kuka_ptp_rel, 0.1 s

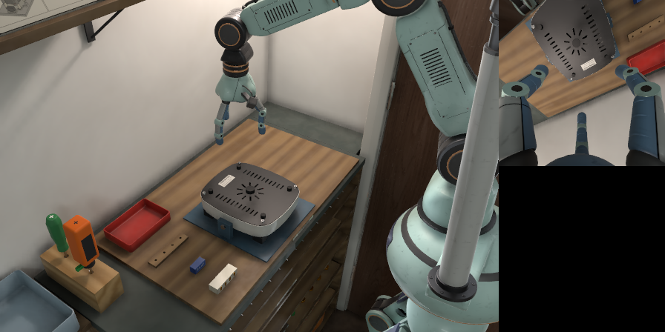R joints -14 20 92 -1 61 -15, 492 126 265, 1 1 -100, 87 50 2, 113, tips 0 -65 150, 56 32 149, -56 32 149. Torso joints 299. Base. Camera -89 901 892, 45 -65 -61, -82 -57 0

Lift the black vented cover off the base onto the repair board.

GRIP(142.1)
SET_thumb({thumb_x 0.0, thumb_y -2.3, thumb_z -0.7})
